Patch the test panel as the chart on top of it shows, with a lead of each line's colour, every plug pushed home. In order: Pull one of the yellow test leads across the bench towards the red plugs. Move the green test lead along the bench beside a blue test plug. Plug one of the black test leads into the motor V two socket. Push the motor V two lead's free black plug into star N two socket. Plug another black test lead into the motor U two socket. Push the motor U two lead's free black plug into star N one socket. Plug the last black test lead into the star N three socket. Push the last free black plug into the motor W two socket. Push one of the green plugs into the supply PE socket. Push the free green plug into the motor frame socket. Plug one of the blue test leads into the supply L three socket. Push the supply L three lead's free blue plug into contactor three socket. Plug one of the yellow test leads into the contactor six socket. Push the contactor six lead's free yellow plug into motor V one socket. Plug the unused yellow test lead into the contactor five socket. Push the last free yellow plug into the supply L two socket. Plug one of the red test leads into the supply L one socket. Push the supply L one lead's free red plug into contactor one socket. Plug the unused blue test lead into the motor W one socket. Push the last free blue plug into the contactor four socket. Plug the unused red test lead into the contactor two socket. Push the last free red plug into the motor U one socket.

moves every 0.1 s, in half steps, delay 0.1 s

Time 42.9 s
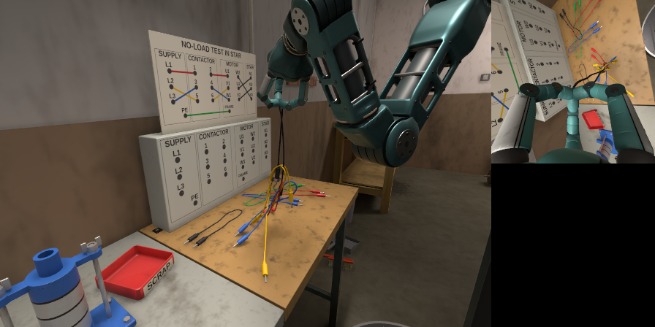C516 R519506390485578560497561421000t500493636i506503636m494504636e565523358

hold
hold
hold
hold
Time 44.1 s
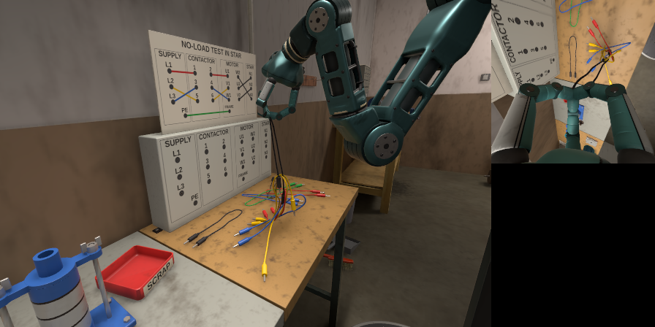C516 R513514397465592519542534416000t500493636i506503636m494504636e568527372

R501542492484434488500
R508542487482432487500
R521536481481432491500
R527528478480434495500
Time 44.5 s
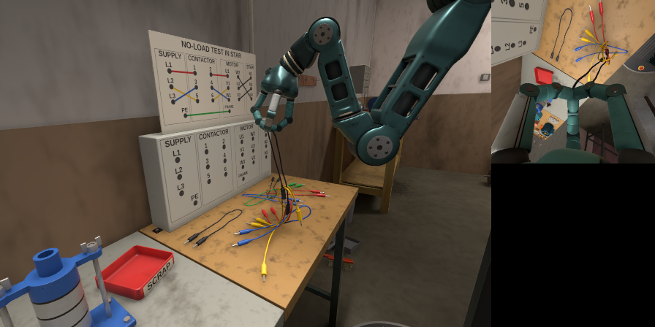C516 R513523394471595493579520442000t500493636i506503636m494504636e574530382

R527524479482446496500
R520520485484462496500
R512514489490480497500
hold
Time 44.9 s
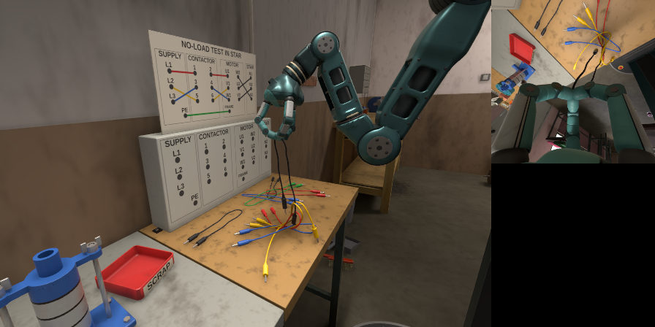C516 R519528390479594473594512469000t500493636i506503636m494504636e579531387

hold
hold
hold
hold
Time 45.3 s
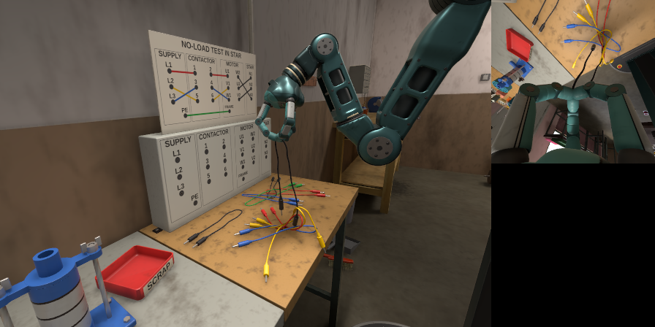C516 R519528390480594472595512471000t500493636i506503636m494504636e580532388

R500498500
R500488500e500490500
R500474500e502474500
R500458500e500460500
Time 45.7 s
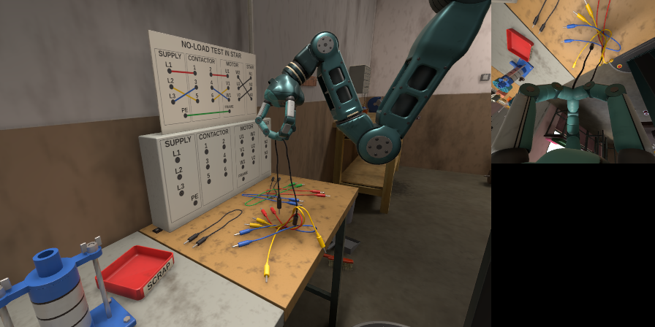C516 R519525390480594472595512470000t500493636i506503636m494504636e580529388

R500448500e495452503
R500442500e489450505
R500448500e494454503
R500456500e500456500
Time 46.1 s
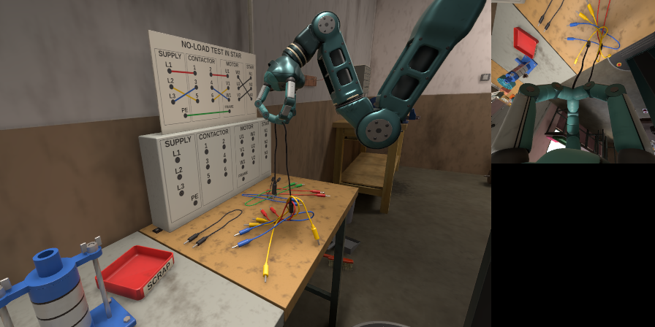C516 R519515390480594473595512470000t500493636i506503636m494504636e579522388

R500456500e502456500
R500454500e502454500
R500454500e500454500
R500456500e502456500
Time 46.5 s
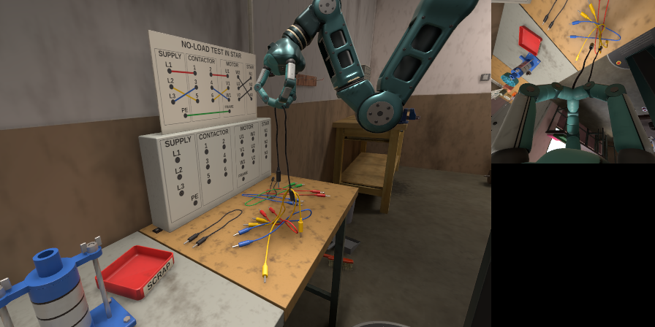C516 R519505390480594472595512470000t500493636i506503636m494504636e578510388

R500458500e504458501
R500464500e510460497
R500478500e513470496
hold
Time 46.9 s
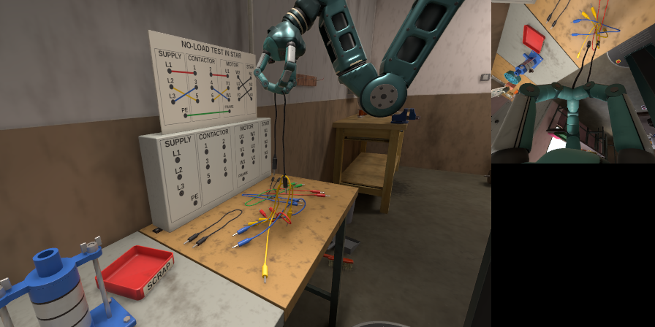C516 R519498390480594472595512470000t500493636i506503636m494504636e579503388

hold
hold
hold
R500498500
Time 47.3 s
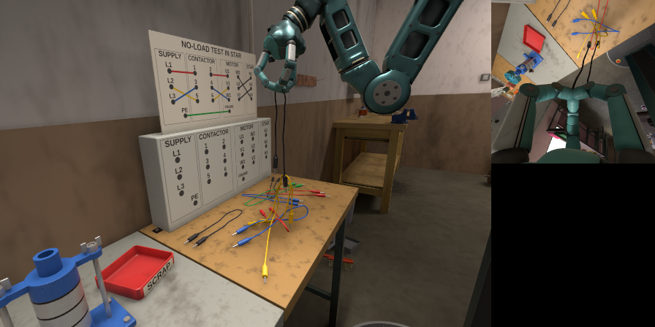C516 R519498390480594472595512470000t500493636i506503636m494504636e580502387

hold
hold
R507474509498498502500
R509448519493496505500
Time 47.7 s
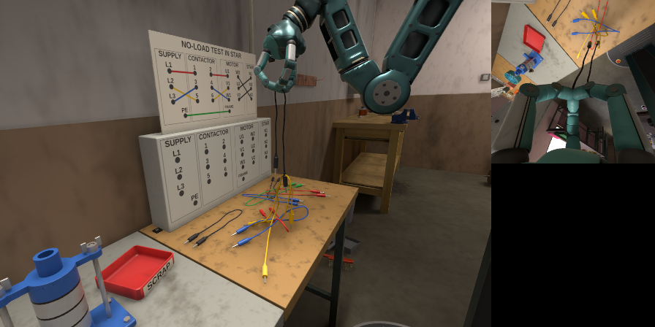C516 R519496390480594472595512471000t500493636i506503636m494504636e579501388

R504422543492494515500
R498408560489492525500
R508400572490492529500
R524400574494490527500
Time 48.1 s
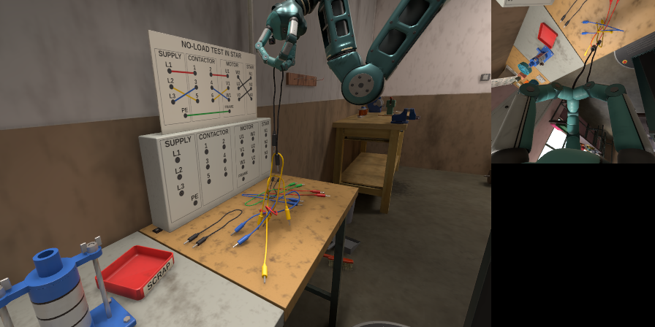C516 R520479401467588465593524474000t500493636i506503636m494504636e573494403

R543404570501488524500
R556408564503486523500
R553406552502486527500
R545398539503488535500
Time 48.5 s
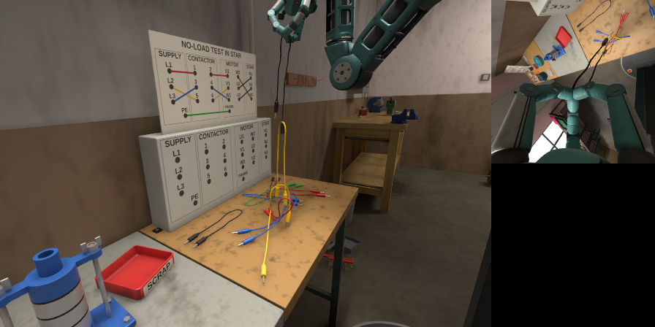C516 R528461413457582463590539481000t500493636i506503636m494504636e575487420

R539392522501486540500
R539390507500486542500
R541390494498484542500
R543396484499484540500
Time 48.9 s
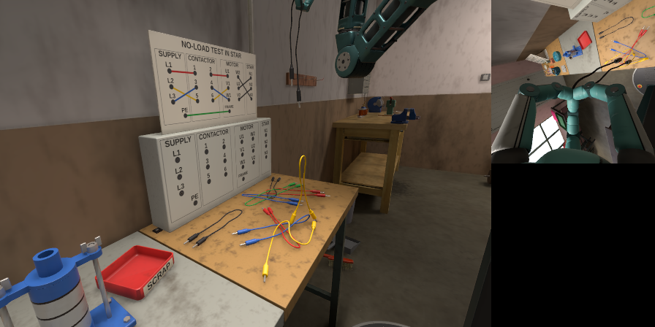C516 R537436417437566458575566491000t500493636i506503636m494504636e587476439

R535418481497486534500
R525442481499488524500
R512470487498494514500
R503488494
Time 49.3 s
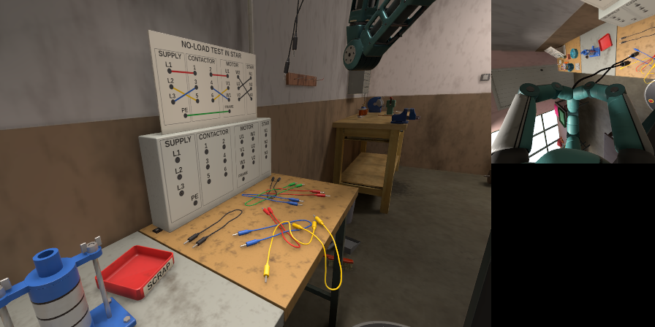C516 R543423413430554453562578496000t500493636i506503636m494504636e593472444

hold
hold
hold
hold
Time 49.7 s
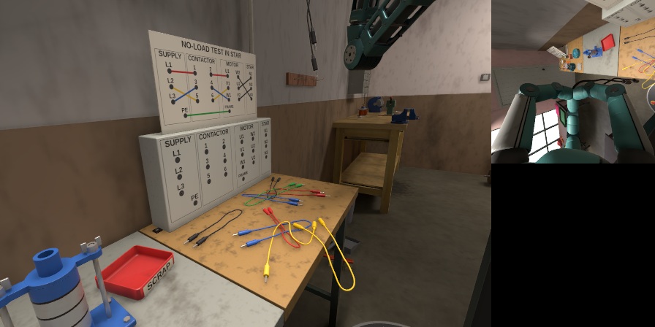C516 R543422413429553453562579495000t500493636i506503636m494504636e593472444

R500504500
R500510500e498510502
R500520500e498518502
R500528500e497526504
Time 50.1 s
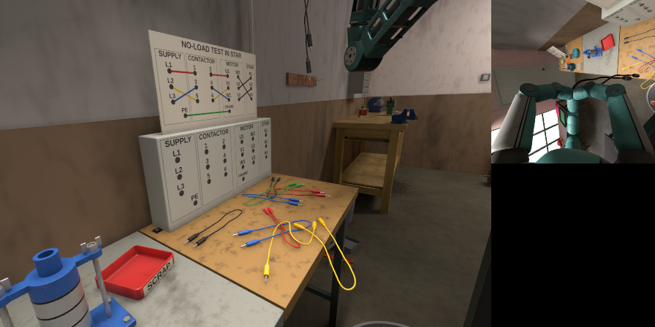C516 R543424413429553453562579495000t500493636i506503636m494504636e593473444

R500536500e498536502
R500544500e498544500
R500552500e501552496
R500558500e501558490
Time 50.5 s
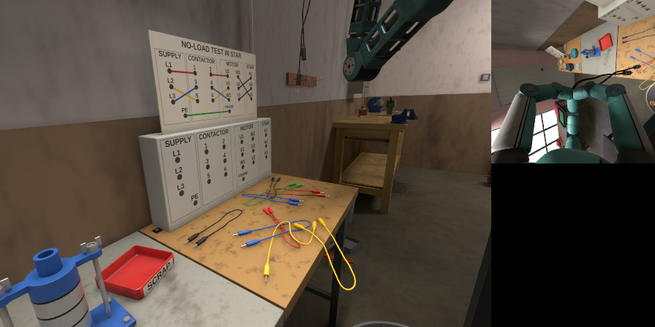C516 R543432413429553453562579495000t500493636i506503636m494504636e593480444

R500552500e501552494
R500546500e498544500
R500546500e498544500
R500546500e498546500
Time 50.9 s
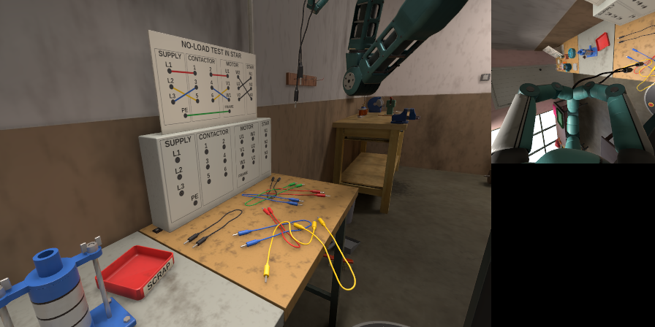C516 R543444413429553453562579495000t500493636i506503636m494504636e594494443

R500546500e498546500
R500546500e500546500
R500544500e498542502
R500544500e498544502
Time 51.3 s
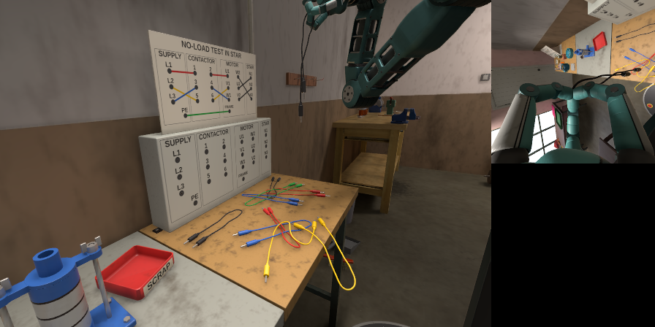C516 R543453413429553453562579495000t500493636i506503636m494504636e594501443

R500546500e498544500
R500544500e500544500
R500544498e500544500
R500542498e500542502
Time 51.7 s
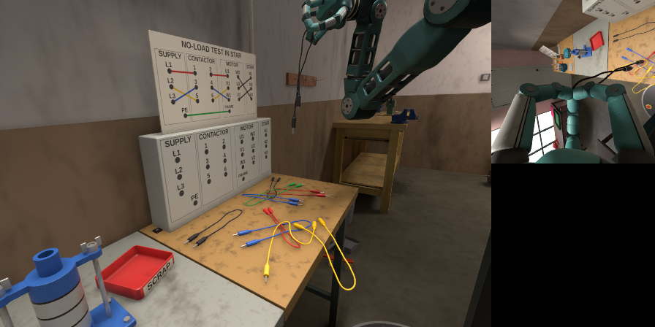C516 R543462413429553453562579495000t500493636i506503636m494504636e594510443

R500544500e500542502
R500544500e500544502
R500548500e500546498
R500546500e500546498
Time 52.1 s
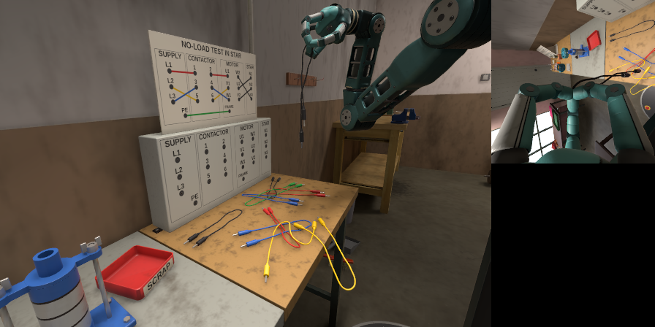C516 R543471413429553453562579495000t500493636i506503636m494504636e594519443

R500544500e500542500
R500542500e500542502
R500542500e500540502
R500542500e500542502
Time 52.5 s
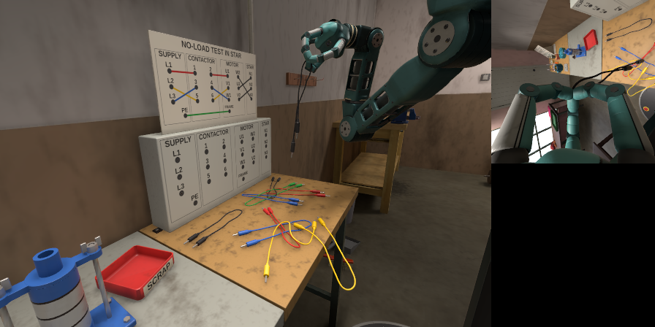C516 R543480413429553453562579495000t500493636i506503636m494504636e594529443

R500544500e500544500
R500544500e500544500
R500538500e497538504
R500530500e497528510
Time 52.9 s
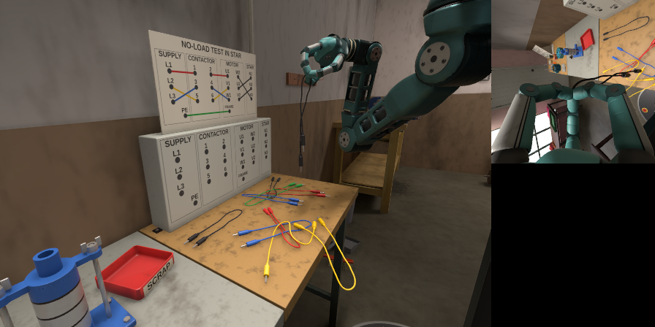C516 R543489413429553453562579495000t500493636i506503636m494504636e594538443

R500520500e497518508
R500510500
hold
hold
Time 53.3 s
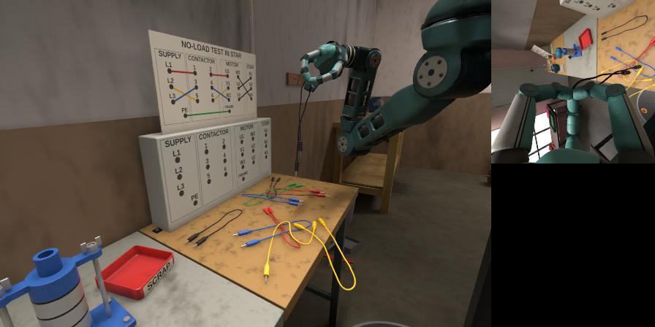C516 R543493413429553453562579495000t500493636i506503636m494504636e593542444

hold
hold
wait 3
R500498500
R500490500e500488500
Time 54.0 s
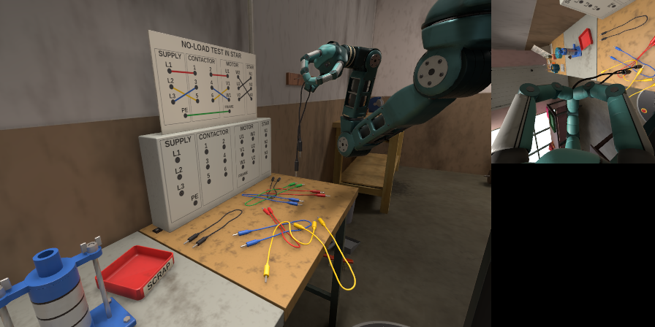C516 R543493413429553453562579495000t500493636i506503636m494504636e593542444

R500476500e500476500
R500464500e500462500
R500454498e499454504
R500448498e497446508
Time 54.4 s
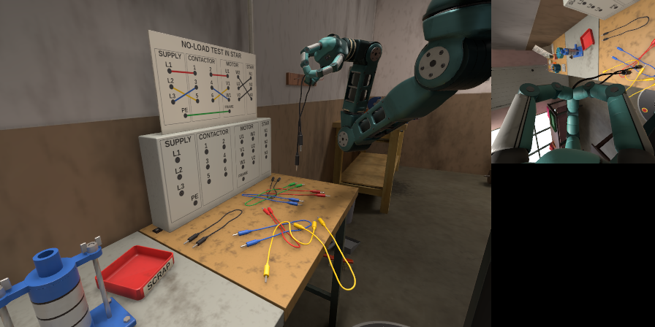C516 R543486413429553453562579495000t500493636i506503636m494504636e593535445

R500452500e497450506
R500460500e500458500
R500460500e500460498
R500458500e500458498
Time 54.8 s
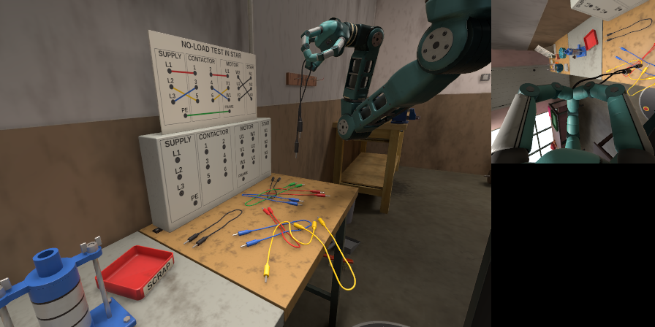C516 R543477413429553453562579495000t500493636i506503636m494504636e593528446

R500456500e500456500
R500460500e500460498
R500460500e500458500
R500462500e500460498
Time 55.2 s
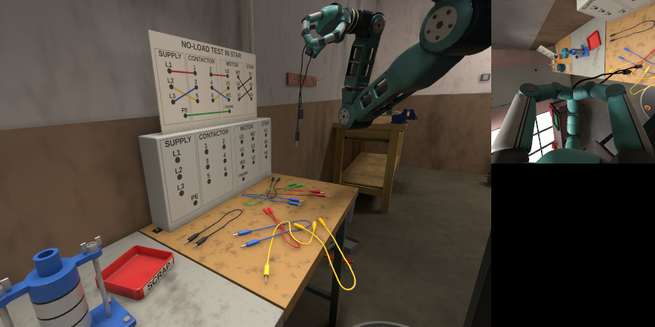C516 R543469413429553453562579495000t500493636i506503636m494504636e593519445

R500460500e500460498
R500458498e500458498
R500456498e500456500
R500456500e500456500
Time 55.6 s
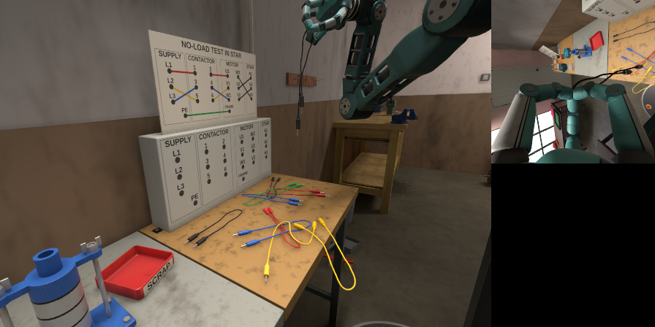C516 R543460413429553453562579495000t500493636i506503636m494504636e593510445

R500456500e500456500
R500462500e501460496
R500472500e501472490
R500484500e501484490
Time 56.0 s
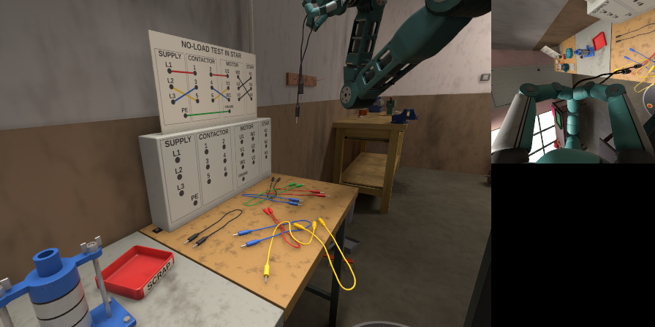C516 R543452413429553453562579495000t500493636i506503636m494504636e593502445

hold
hold
hold
hold
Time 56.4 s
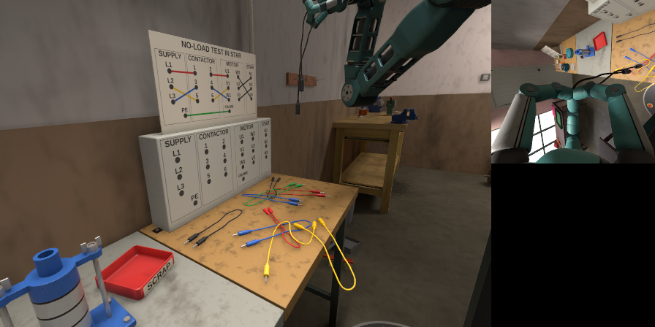C516 R543451413429553453562579495000t500493636i506503636m494504636e593500444

hold
R503514523490500499500
R503530551480504495500
R505550579473510492500
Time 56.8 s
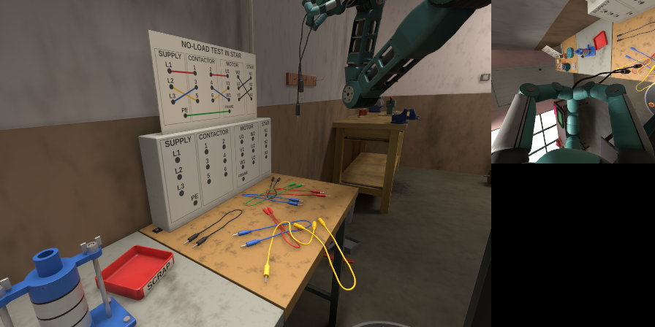C516 R543452416430551450562578492000t500493636i506503636m494504636e594501443

R507562596473518490500
R508568600482534487500
R507564594494548483500
R506560588503554478500
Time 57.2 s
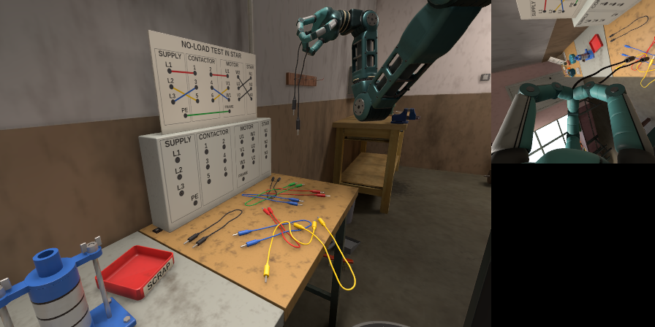C516 R544466438424550459564569466000t500493636i506503636m494504636e602512434

R506560586503556476500
R506560588502558474500
R506558588500558474500
R504556585498558471500
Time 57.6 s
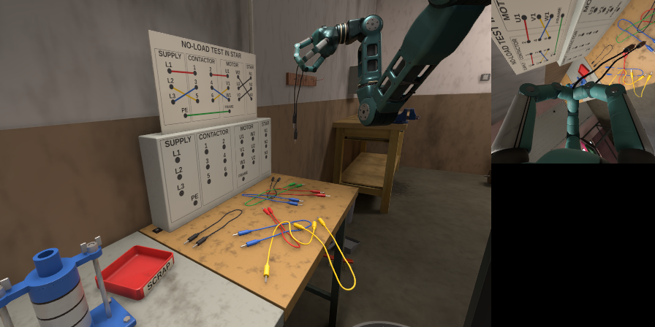C516 R546478454423562486558560445000t500493636i506503636m494504636e603515432

R502558585496556471500
R502556585492556471500
R503556583490556470500
R503554583488558470500
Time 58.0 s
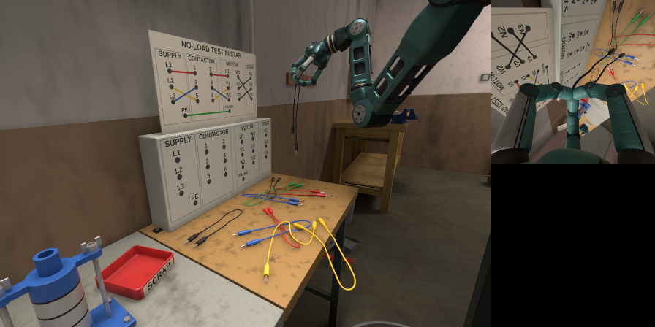C516 R547490472436576510542546422000t500493636i506503636m494504636e598516429

R503554583486558472500
R503552581482558471500
R501552579478556471500
R502548577476556470500
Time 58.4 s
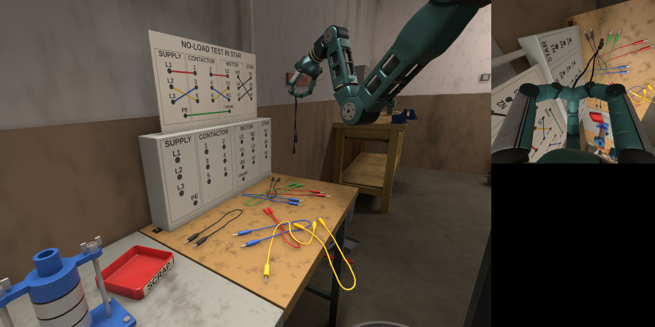C516 R549502490460589521515529405000t500493636i506503636m494504636e588513430

R502546575474554470500
R501542567470552468500
R502538557470548468500
R503524539476536472500
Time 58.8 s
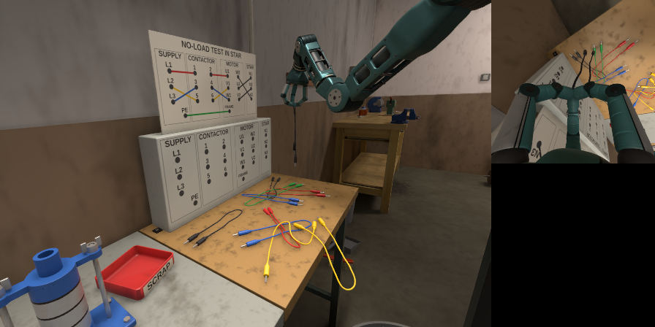C516 R551513504487599510483508402000t500493636i506503636m494504636e579503436

R503516525483522479500
R501524522491510491500
R505540523496504497500
R519558507
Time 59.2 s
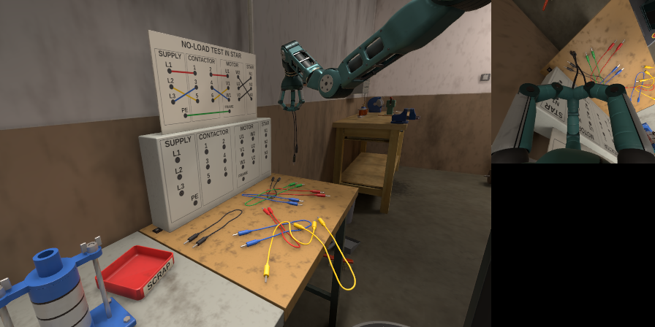C516 R552518509500600499469499405000t500493636i506503636m494504636e573492442

R532570484502500500500
R550570460
R560560446
R561560438
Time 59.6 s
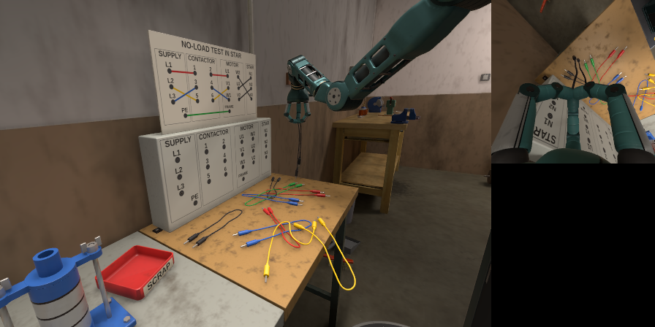C516 R561533503500600500469500405000t500493636i506503636m494504636e581507434

R559566441
R556572445
R552576447
R552576447
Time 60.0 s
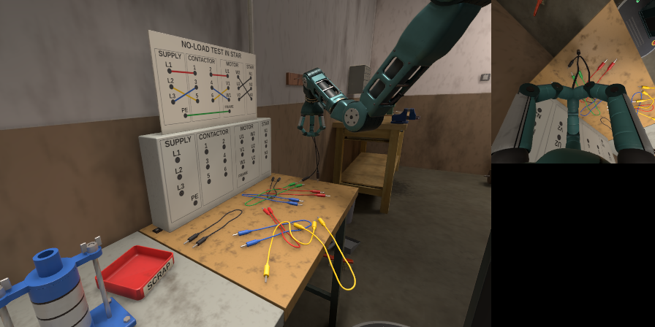C516 R573547492499600500469500405000t500493636i506503636m494504636e590520421

R552576447
R553576449
R551578449
R551578449
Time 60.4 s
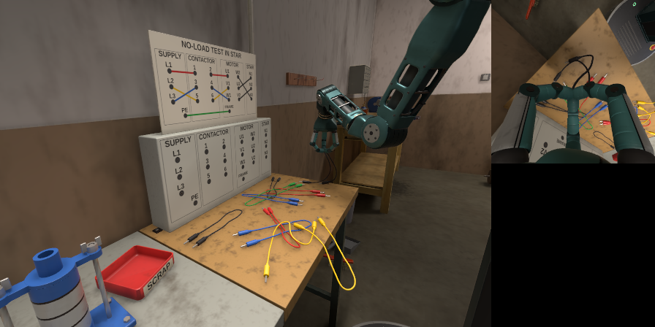C516 R584563481500600500469500405000t500493636i506503636m494504636e598529406

R549578450
R549580450
R547582450
R545584454
